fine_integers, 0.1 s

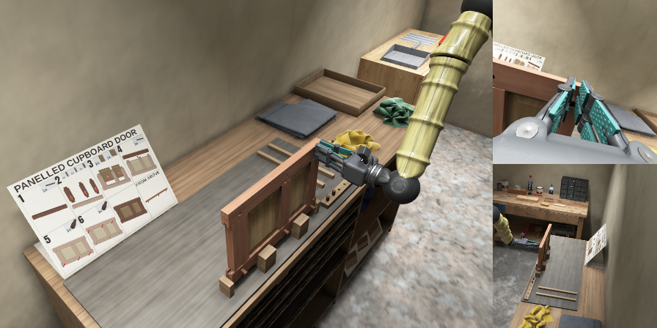R 806 -89 296, 94 -33 0, -33 -94 1, 11. Base. Camera 680 794 918, 30 -73 -61, -93 -38 0
80570,-8871,29608,20366,-3365,20367,1056,0,0,0

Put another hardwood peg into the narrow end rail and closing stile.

80201,-8735,29681,20320,-3373,20394,0,-3,1,2
